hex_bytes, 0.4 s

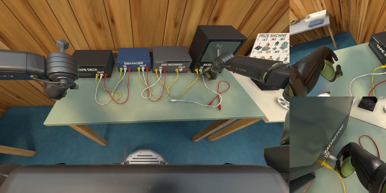R 406 491 552, -42 81 41, 91 39 17, 0, tips 16 37 105, 19 53 109, 7 45 63, -10 43 56, -22 42 51. L -339 346 294, -7 91 40, 98 0 19, 7, tips 17 -31 106, 18 -63 108, 6 -44 74, -10 -40 66, -22 -39 60. Base. Head 0 54. Camera 1327, 0 81 59, 100 0 0

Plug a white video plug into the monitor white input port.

8277FD7F1800800800FFF800800800800800800800800800800800800800800800803804802800800800ED9800800800800800800800800800800800800800800800800800800800800
